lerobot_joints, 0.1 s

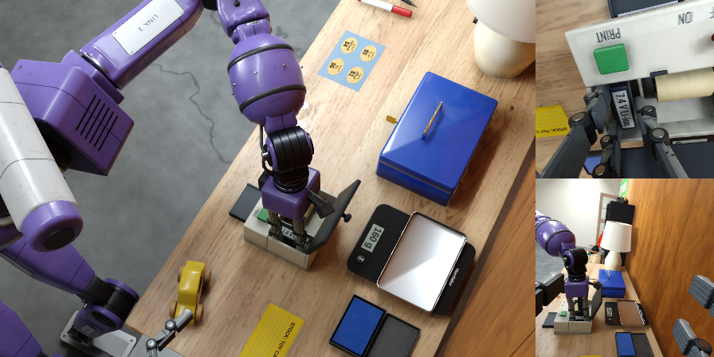R joints 75 73 -9 115 -49 44 -31, 565 -37 418, 18 98 -7, 98 -18 -4, 128. L joints -32 113 57 120 -83 61 44, 494 310 73, 13 -10 -99, 0 99 -11, 25. Torso joints 298. Camera 770 -310 1470, -24 44 -87, 87 48 1
{"right_j1.pos": 75.0, "right_j2.pos": 73.4, "right_j3.pos": -8.8, "right_j4.pos": 115.1, "right_j5.pos": -49.3, "right_j6.pos": 44.2, "right_j7.pos": -30.9, "right_grip.pos": 100, "left_j1.pos": -32.3, "left_j2.pos": 112.8, "left_j3.pos": 56.7, "left_j4.pos": 120.4, "left_j5.pos": -83.1, "left_j6.pos": 61.3, "left_j7.pos": 43.7, "left_grip.pos": 20, "t1.pos": 298.2}

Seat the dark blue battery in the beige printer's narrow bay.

{"right_j1.pos": 75.0, "right_j2.pos": 73.4, "right_j3.pos": -8.8, "right_j4.pos": 115.2, "right_j5.pos": -49.3, "right_j6.pos": 44.2, "right_j7.pos": -30.9, "right_grip.pos": 100, "left_j1.pos": -32.2, "left_j2.pos": 112.7, "left_j3.pos": 56.8, "left_j4.pos": 120.3, "left_j5.pos": -82.9, "left_j6.pos": 61.4, "left_j7.pos": 43.5, "left_grip.pos": 28, "t1.pos": 298.2}
